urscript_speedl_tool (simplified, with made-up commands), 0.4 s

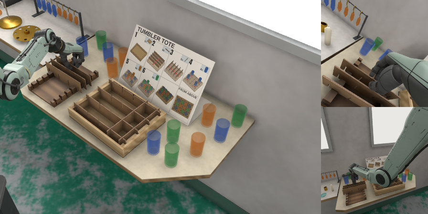R -381 1089 1324, 0 100 0, 62 0 78, 13, tips 19 40 149, 31 72 150, 8 72 150, -13 48 79. Base. Camera 1160, 3 72 70, 100 -3 0

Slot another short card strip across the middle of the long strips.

speedl(in_tool([0.000, 0.000, 0.000, 0.00, 0.00, 0.00]), a=5)
rq_move(250)
set_thumb([0.000, 0.013, 0.000])
set_index([-0.002, -0.014, 0.000])
set_middle([0.000, -0.012, 0.000])
set_ring([0.000, 0.000, 0.000])
set_base([0.000, 0.000, 0.000])
